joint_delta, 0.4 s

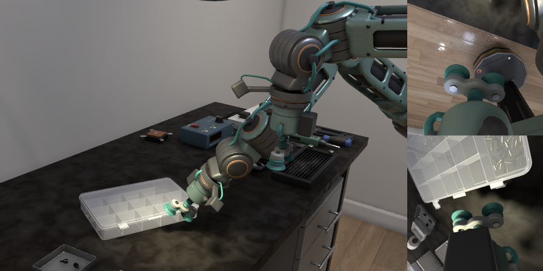R joints 126 -8 19 85 34 -9 83, 697 -170 793, 52 -27 -81, -85 -20 -49, 40. L joints 143 -7 43 73 51 -65 129, 560 22 996, 0 -2 -100, -65 -76 1, 40. Torso joints 489. Camera 873 689 1297, -23 -91 -34, -97 22 7

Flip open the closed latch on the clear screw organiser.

R460510483478490522494500
